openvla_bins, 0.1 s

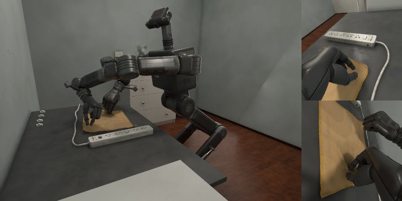R -249 69 1084, -30 89 33, -29 24 -93, 0, tips 15 36 124, 16 58 125, 6 44 74, -10 40 65, -22 39 58. L -297 108 863, -9 98 -16, -94 -3 35, 0, tips 15 -36 125, 16 -58 126, 6 -44 74, -10 -40 66, -21 -39 60. Camera 1118, 0 -96 -26

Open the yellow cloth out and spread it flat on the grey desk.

128 128 128 128 128 128 4 128 128 128 128 128 128 128 128 128 128 128 128 128 128 128 127 132 127 128 128 128 0 128 128 128 128 128 128 128 128 128 128 128 128 128 128 128
